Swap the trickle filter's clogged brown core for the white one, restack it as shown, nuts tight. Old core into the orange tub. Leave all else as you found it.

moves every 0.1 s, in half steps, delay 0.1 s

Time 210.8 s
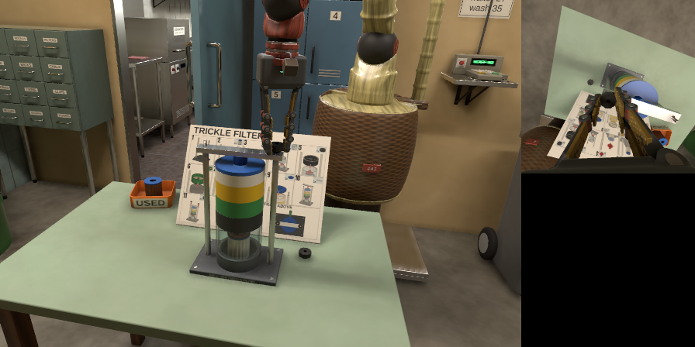C523 R510559435500600499400500491028e559438513

R501496506502574501500
R502496504502542501500
hold
hold
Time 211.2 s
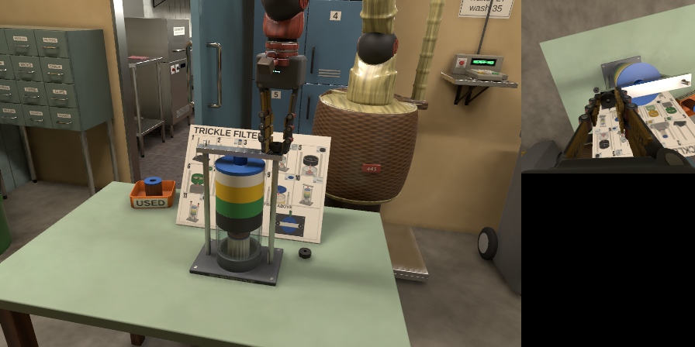C523 R510559435500600499406500535028e559438513

hold
R502496504502502501512
hold
R502496504502502501500
R502496504502498501500
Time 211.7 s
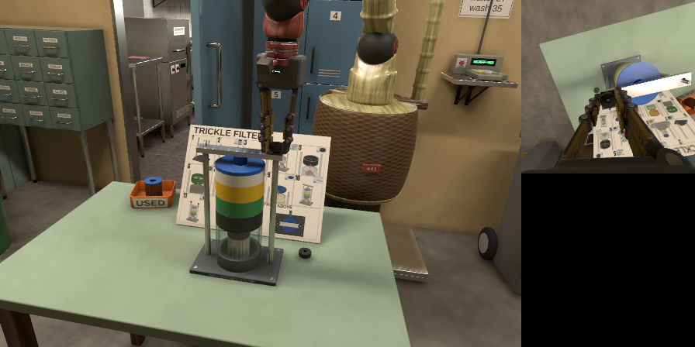C523 R510559435500600499407500536028e559438513

R502496504502474501500
R503496502500444500500
R503496502500420500500
R502496501500404500500
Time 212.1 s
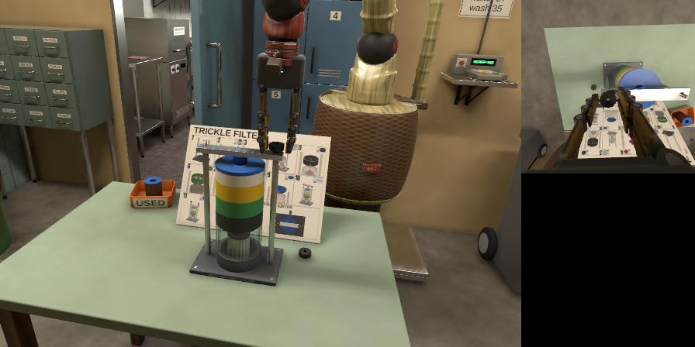C523 R510559435500600500400500509040e559438513

R502496501500398500500
R502496504500398500500
R502496504500398500500
R502496504500398500500
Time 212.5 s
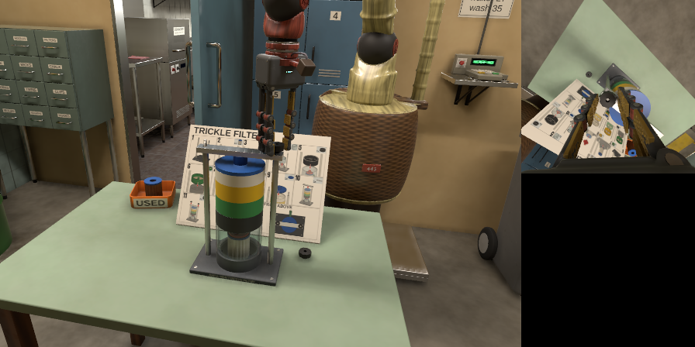C523 R510559435500600500422500437040e559438513

R500496503500398500500
R500496503500398500500
R502496501500398500500
R502496501500398500500
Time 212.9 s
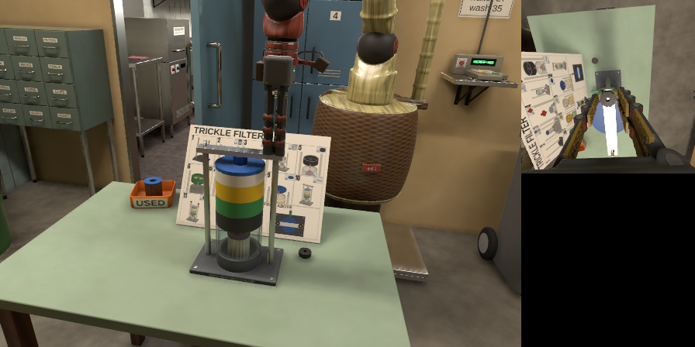C523 R510559435500600500488500401040e559438514

R502496501500398500500
R502496504500398500500
R502496504500398500500
R502496501502398501500
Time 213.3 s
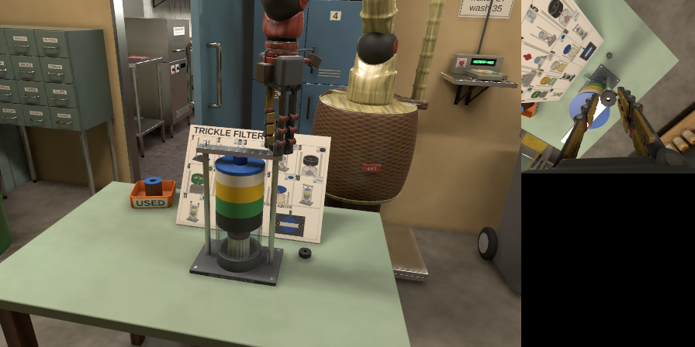C523 R510559435500600500561500421040e559438514

R502498501502398501500
R502498501500398500500
R502496501500398500500
R502496501500398500500
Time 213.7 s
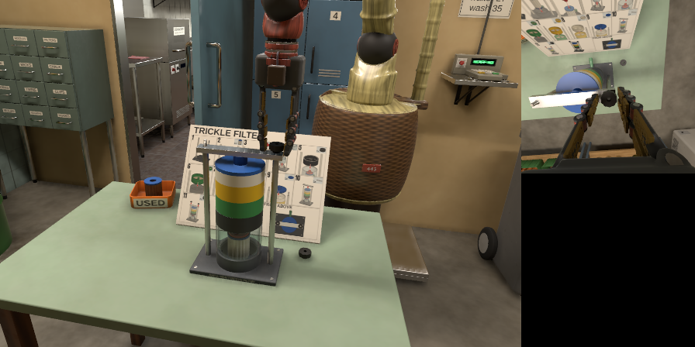C523 R510559435500600500599500486040e559439513

R503496502500398500500
R503496502500398500500
R503496502500398500500
R503496502500398500500
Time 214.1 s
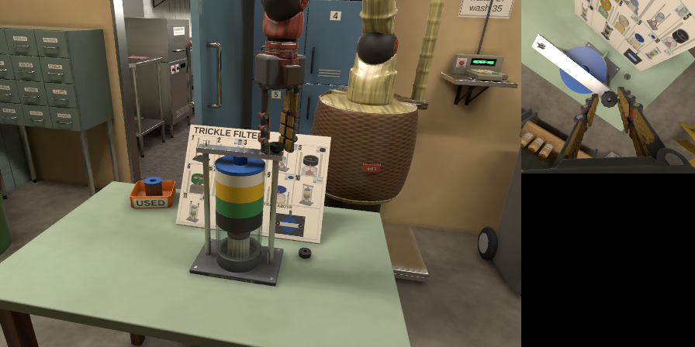C523 R510559435500600500580500560040e559439513

R503496502500398500500
R502496501500398500500
R502496501500398500500
R503496502500400500500
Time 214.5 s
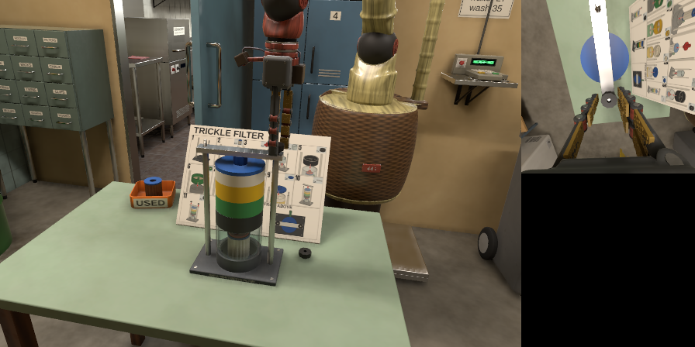C523 R510559435500600500516500599040e559439513

R503496502500412500500
R503496502500430500500
R503496502500460500500
hold
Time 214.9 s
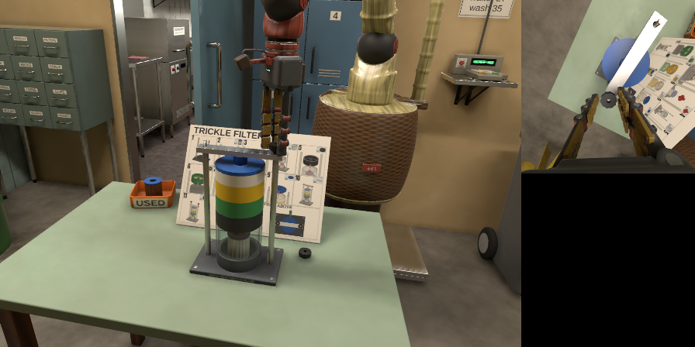C523 R510559435500600500457500590040e559439513

hold
R503496502500502500480
R503496502500504500500
hold
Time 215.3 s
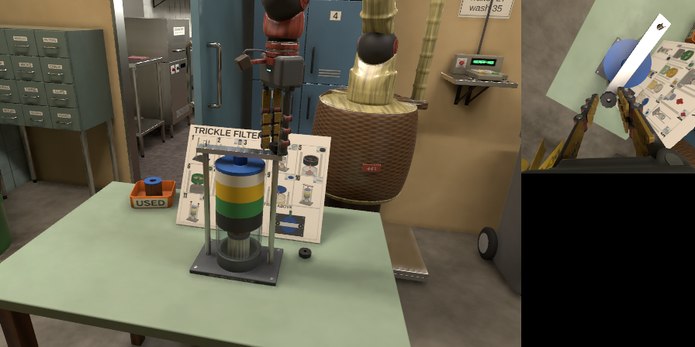C523 R510559435500600500456500590040e559439513

R500496503500506500500
R500496503500530500500
R502496501499560502500
R502496501499586502500
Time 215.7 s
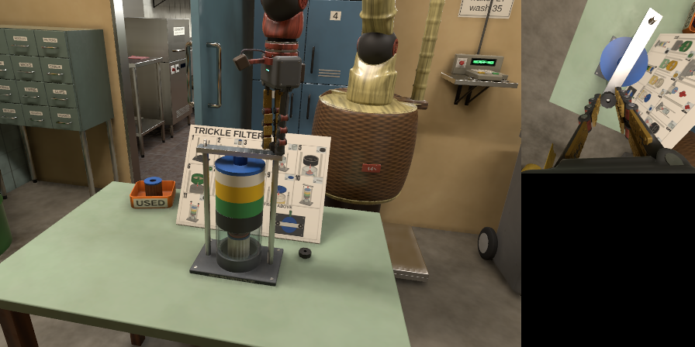C523 R510559435500600501472500596029e559439513

R503496500499602502500
R503496500499608502500
R501496498499610502500
R501496498499610502500
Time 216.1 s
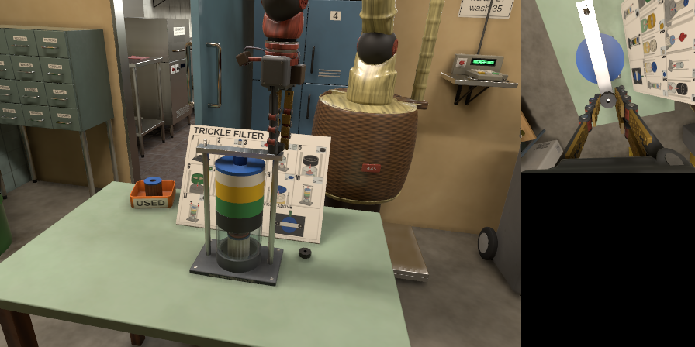C523 R510559435500600500545500589028e559439513

R501496498499610502500
R501496498499612502500
R498496499499612502500
R498496499499610502500
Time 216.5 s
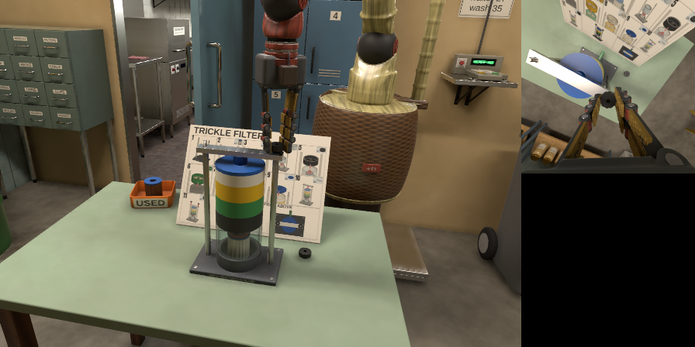C523 R510559436500600500597499526028e559439513

R498496499499610502500
R498496499500610503500
R498496499500610503500
R498496499500610503500
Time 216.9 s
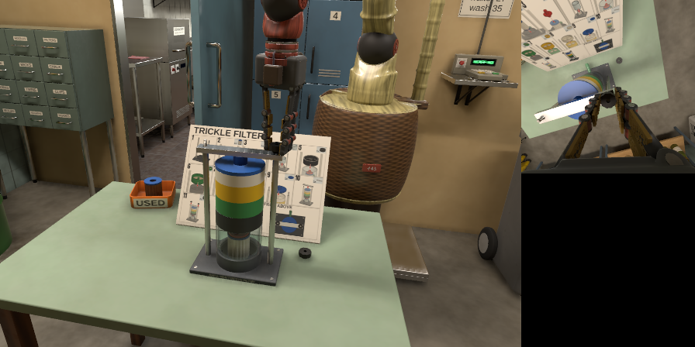C523 R510559435501600500585500447028e558439513

R497496500500610503500
R497496500500610503500
R497496500500610503500
R497496500500610503500
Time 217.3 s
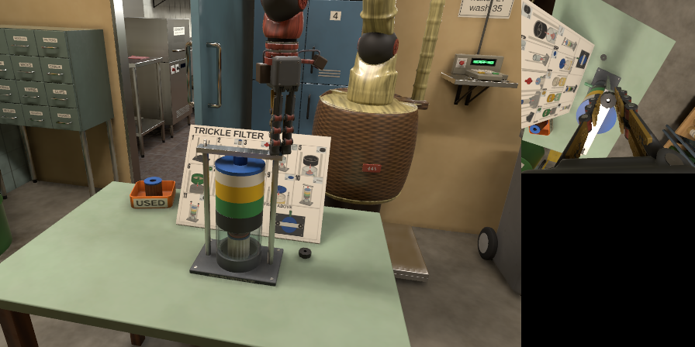C523 R511559435501600500518499402028e558439513

R499496502500610503500
R499496502502610504500
R498496503503610502500
R498496503502610501500
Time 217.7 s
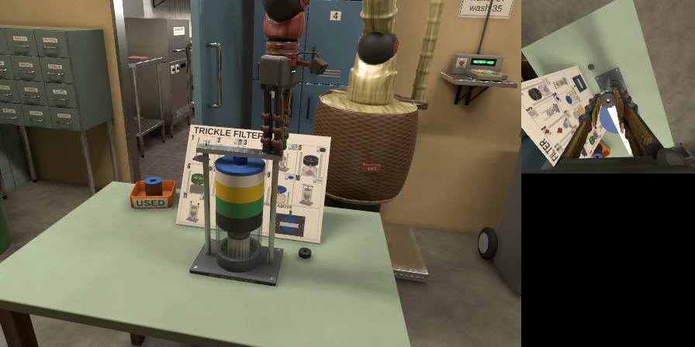C523 R511559435500600499440500420028e559439513

R499496504502610501500
R500496503502612501500
R500496503502608501500
R500496503502594501500
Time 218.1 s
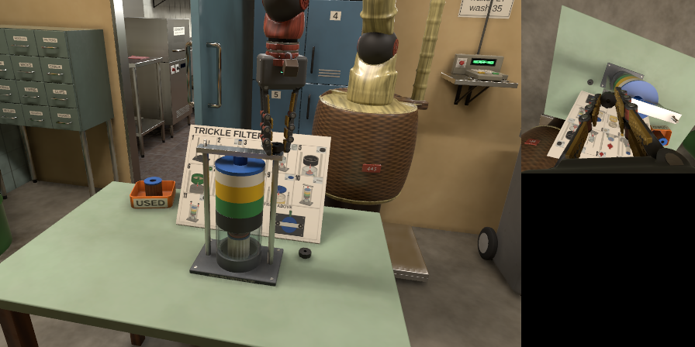C523 R510559435500600499400500491028e559439513

R500496503500574500500
R502496504500542500500
hold
hold
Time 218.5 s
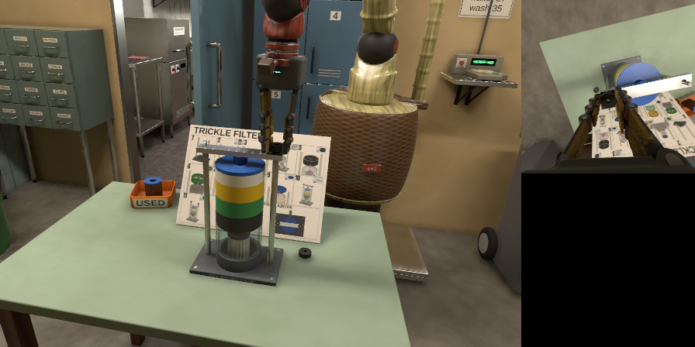C523 R510559435500600500406500535028e559439513

hold
R502496504502502501512
hold
R502496504500502500500
R502496504500498500500
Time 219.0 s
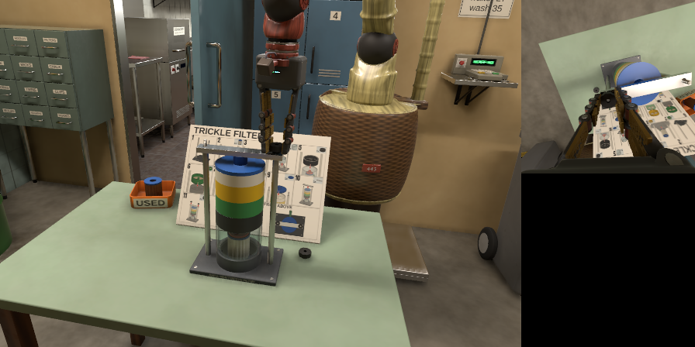C523 R510559435500600500407500536028e559439513

R503496502500474500500
R503496500500444500500
R502496501500420500500
R502496504500406500500
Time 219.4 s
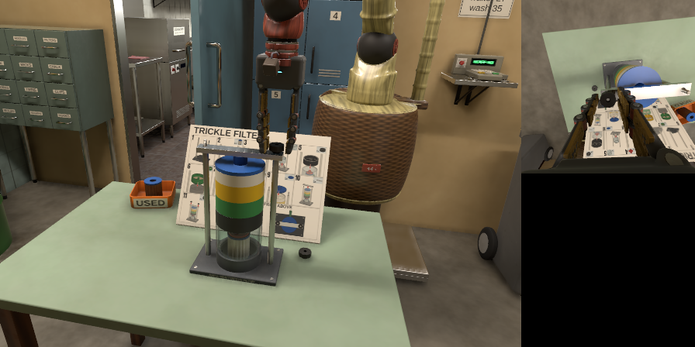C523 R510559435500600500401500516040e559439513

R502496504500400500500
R502496504500398500500
R502496501500398500500
R502496501500398500500
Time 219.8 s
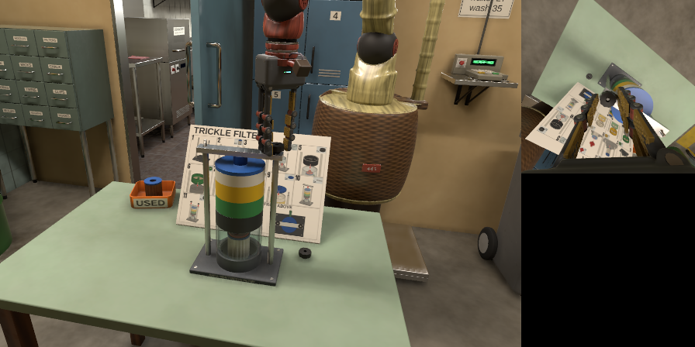C523 R510559435500600500416500446040e559439513

R500496503500398500500
R502496504500398500500
R502496504500398500500
R502496501500396500500
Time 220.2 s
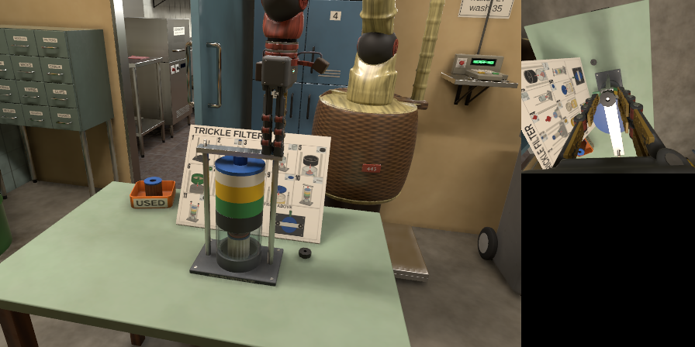C523 R510559435500600500478500402040e559439513

R502496501500396500500
R502498501500398500500
R500498503500398500500
R500496503500398500500
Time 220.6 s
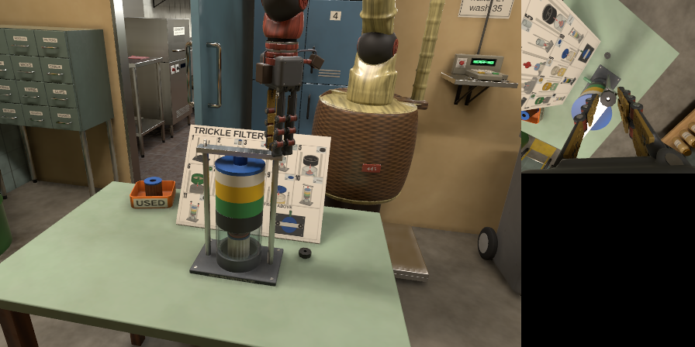C523 R510559435500600500553500415040e559439513

R503496502500398500500
R503496502500398500500
R502496501500398500500
R502496501500398500500
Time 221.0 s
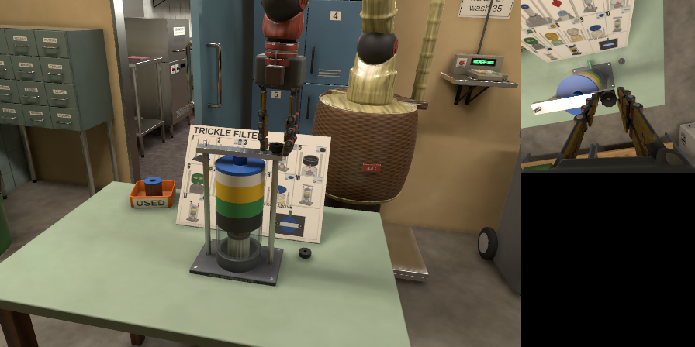C523 R510559435500600500597500477040e559439513

R502496501500398500500
R503496502500398500500
R503496502500398500500
R503496502500398500500
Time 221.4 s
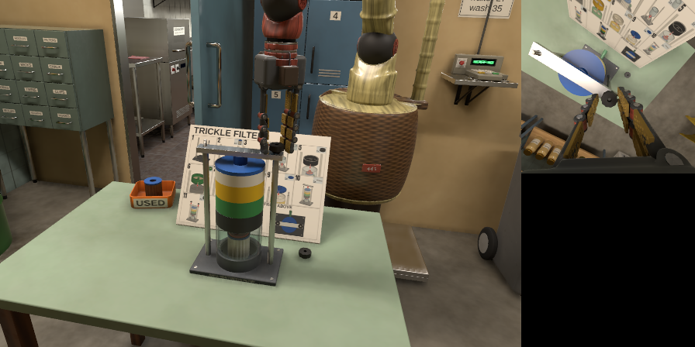C523 R510559435500600500586500552040e559439513

R504496501500398500500
R504496501500398500500
R503496502500398500500
R502496504500400500500
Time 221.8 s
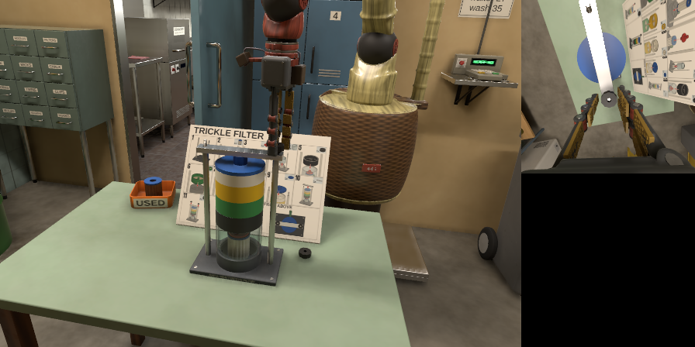C523 R510559435500600500525500597040e559439513

R502496504500412500500
R503496502500432500500
R502496501500462500500
hold
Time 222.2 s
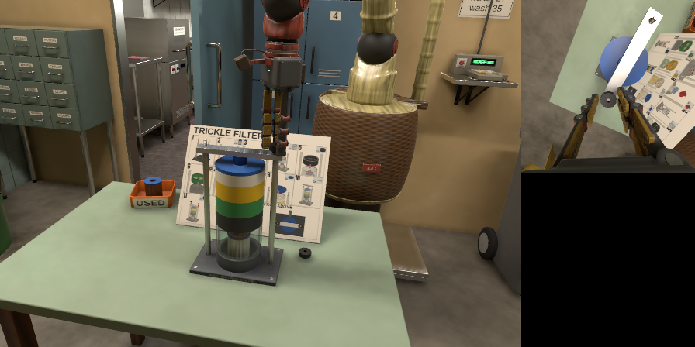C523 R510559435500600500461500592040e559439513

R503496502500498500500
R503496502
hold
R502496504499500502480
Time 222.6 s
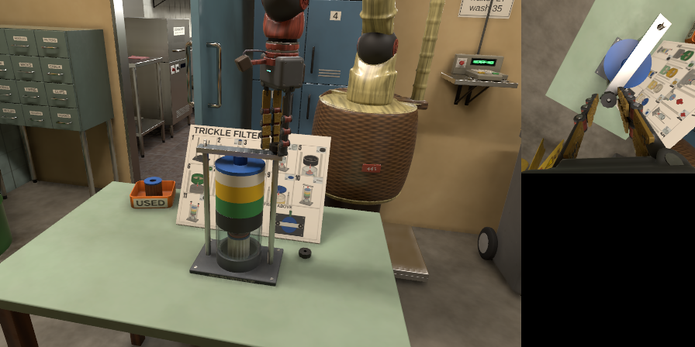C523 R510559435500600501456499590040e559439513

R502496504497502500500
R503496502498504499500
hold
R502498501500506500500
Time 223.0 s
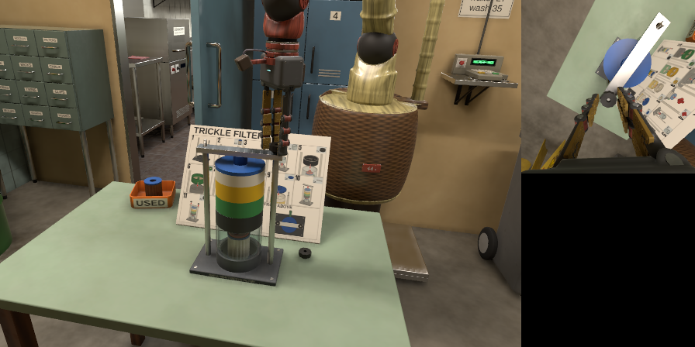C523 R510559435500600500457500590036e559439513

R502498501500530500500
R503498500500560500500
R503498500500586500500
R503498500499602502500
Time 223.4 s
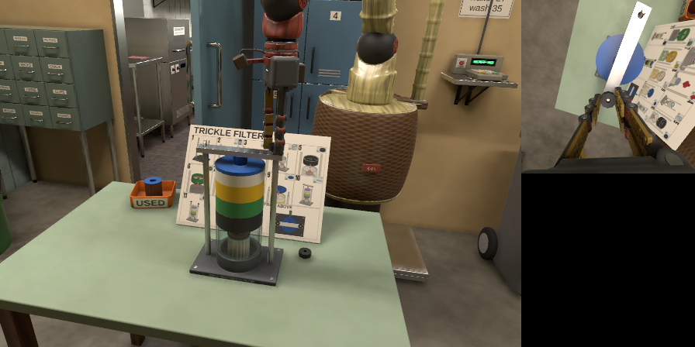C523 R510559435500600500487500599029e559439513

R501498498499608502500
R501498498500610500500
R501498498500612500500
R501498498500612500500
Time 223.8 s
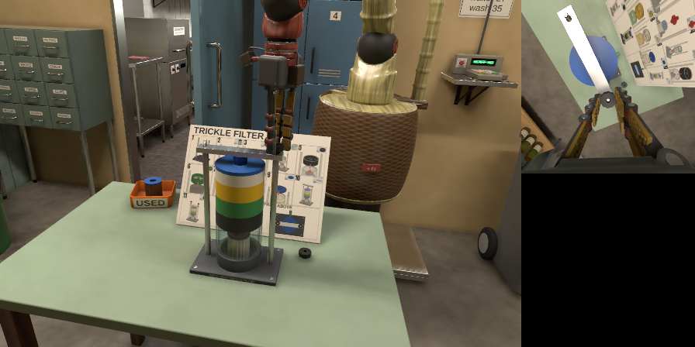C523 R510559435500600500563500578028e559439513

R501498498502610501500
R500498497502610501500
R498498499499610502500
R498498499499610502500
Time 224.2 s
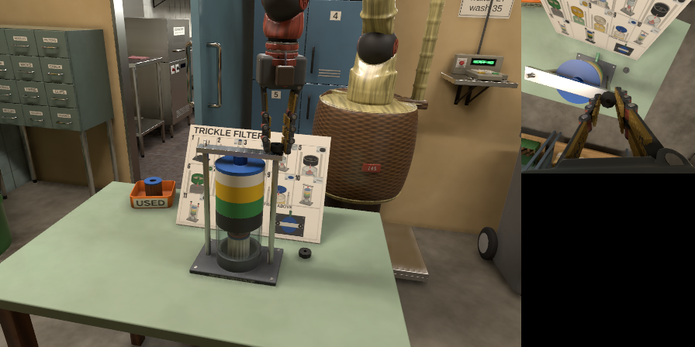C523 R510559435500600500600500506028e559439513

R498498499499612502500
R498498499499612502500
R498498499499610502500
R497498500499610502500
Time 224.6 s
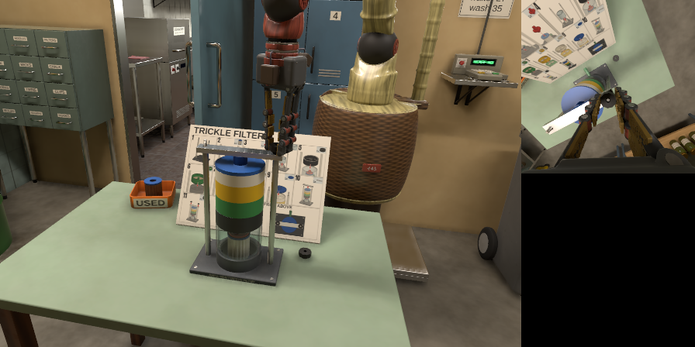C523 R510559435500600500572500431028e559439513

R497498500500612503500
R499498502500612503500
R499498502500610503500
R499498502500610503500
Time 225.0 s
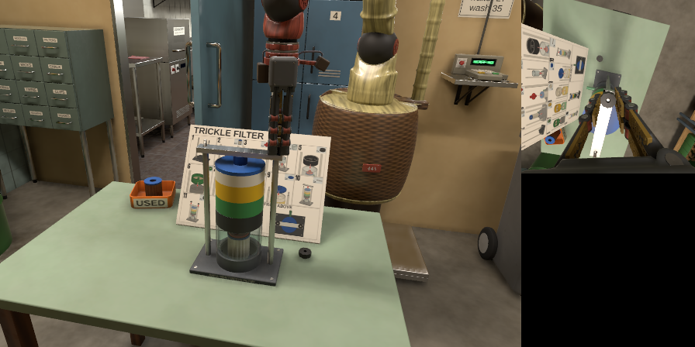C523 R511559435501600500497500400028e559439513

R499498502500610503500
R499498502502610501500
R500498503502610501500
R500498503502612501500
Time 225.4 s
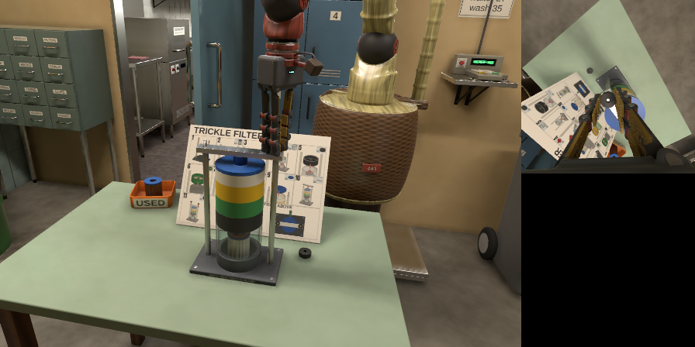C523 R511559435500600499425500434028e559439513

R500498503502612501500
R500498503502606501500
R500498503502592501500
R500498503502574501500
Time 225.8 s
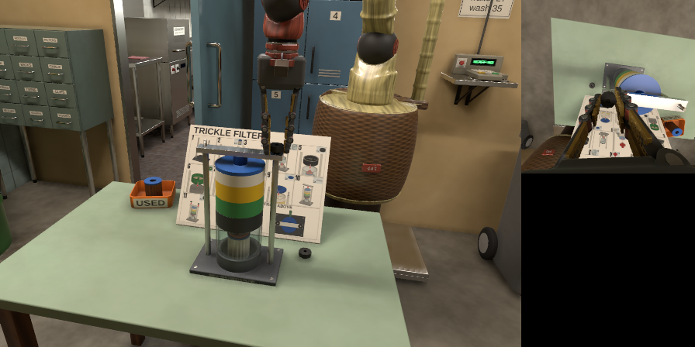C523 R510559435500600499400500509028e559439513

R502498504502544501500
hold
hold
hold
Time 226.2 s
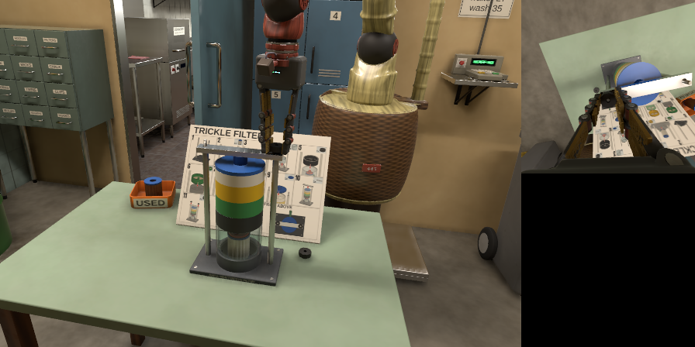C523 R510559435500600500407500536028e559439513

R503498502502500501512
R503498502502502501500
hold
R503498502500496500500
R503498502500472500500
R502496504502442501500
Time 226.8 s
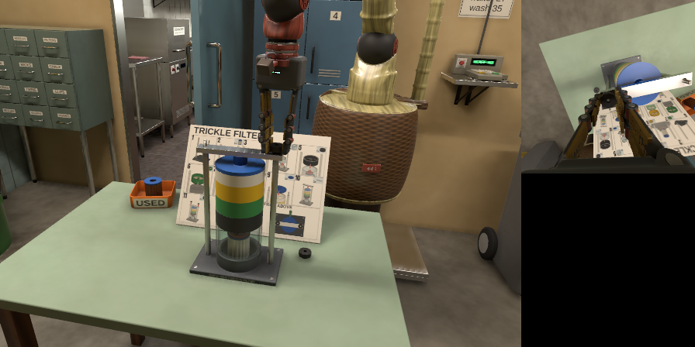C523 R510559435500600500406500535031e559439513

R502494504502414501500
R503494502500398500500
R502496501500392500500
R500496503500390500500
